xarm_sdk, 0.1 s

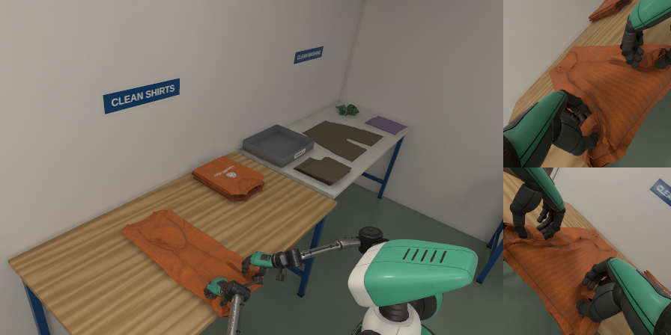R 607 -85 826, 29 10 -95, 90 32 31, 27, tips 15 25 124, 21 69 125, 4 67 126, -13 67 122, -27 72 110. L 616 85 824, 11 -3 -99, -95 30 -11, 29, tips 15 -24 124, 21 -68 125, 4 -69 125, -12 -67 122, -28 -69 109. Base. Camera 48 806 1964, 49 -70 -51, -77 -62 11
right.set_servo_cartesian([606.7, -85.0, 826.3, 162.1, -0.1, 109.4])
right.set_gripper_position(242)
right.move_thumb(14.9, 25.5, 124.3)
right.move_index(21.0, 68.6, 125.2)
right.move_middle(4.2, 67.0, 125.6)
right.move_ring(-12.5, 66.6, 122.0)
right.move_little(-27.3, 71.7, 109.5)
left.set_servo_cartesian([616.5, 85.1, 824.4, -173.4, 0.1, -107.7])
left.set_gripper_position(255)
left.move_thumb(15.0, -24.4, 124.1)
left.move_index(21.0, -67.8, 125.5)
left.move_middle(4.2, -68.6, 124.9)
left.move_ring(-12.3, -67.5, 121.8)
left.move_little(-28.0, -68.6, 109.1)
base.move(0.0, 0.0, 0.0)

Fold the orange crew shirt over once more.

right.set_servo_cartesian([603.5, -86.1, 825.9, 162.4, -0.5, 109.4])
right.set_gripper_position(174)
right.move_thumb(14.9, 29.5, 124.3)
right.move_index(21.0, 64.6, 125.2)
right.move_middle(4.2, 61.1, 125.6)
right.move_ring(-12.6, 60.6, 122.0)
right.move_little(-27.3, 66.7, 109.5)
left.set_servo_cartesian([612.4, 85.7, 824.0, -173.0, 0.0, -107.7])
left.set_gripper_position(191)
left.move_thumb(15.0, -28.4, 124.1)
left.move_index(21.0, -62.8, 125.5)
left.move_middle(4.2, -64.6, 124.9)
left.move_ring(-12.3, -62.5, 121.8)
left.move_little(-28.0, -63.6, 109.1)
